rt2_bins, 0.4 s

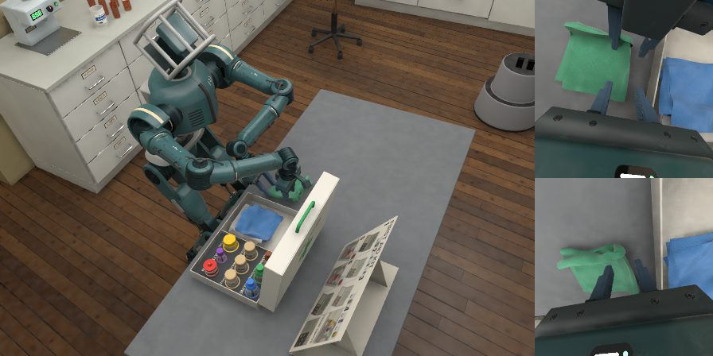R 519 -79 50, -6 8 -100, 1 -100 -8, 37. L 439 -86 50, 54 8 -83, 3 -100 -7, 39. Base. Camera 1073 -1016 1343, -38 55 -74, 87 49 -8

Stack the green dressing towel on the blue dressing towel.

0 127 128 116 128 127 128 160 128 127 116 128 128 128 164 128 128 128
